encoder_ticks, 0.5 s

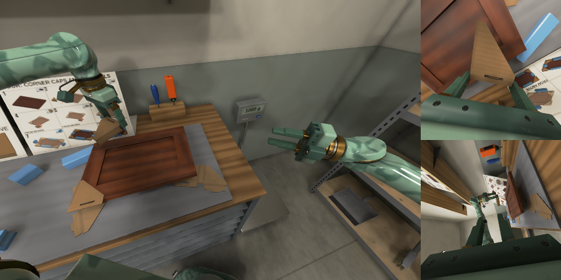R joints 60 57 -62 106 -33 47 -11, 478 -101 218, 10 100 0, -1 0 -100, 30. L joints 125 67 -114 90 135 -109 39, 489 441 185, 0 0 -100, 29 96 0, 84. Torso joints 305. Base. Head 12 45. Camera 159 17 493, 69 15 -71, 21 -98 0
2732,2697,1346,3257,1667,2582,1924,30,3467,2812,749,3076,3588,803,2495,84,305,0,0,2048,2184,2561

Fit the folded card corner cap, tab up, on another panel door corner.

2732,2697,1346,3257,1667,2582,1924,30,3524,2839,645,2955,3586,833,2996,79,305,0,0,2048,2183,2561
